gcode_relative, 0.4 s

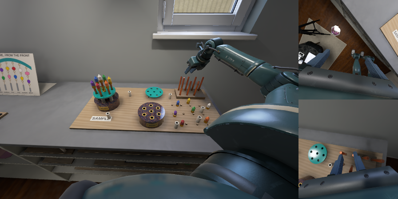R 505 -599 190, 52 -10 -85, -19 -98 0, 31. L 466 368 296, 0 0 -100, 0 -100 0, 110. Base. Head -32 40. Camera 101 -44 489, 65 -40 -65, -52 -85 0

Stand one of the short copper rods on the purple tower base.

T1 G91 G1 X2.6 Y-11.7 Z-13.8
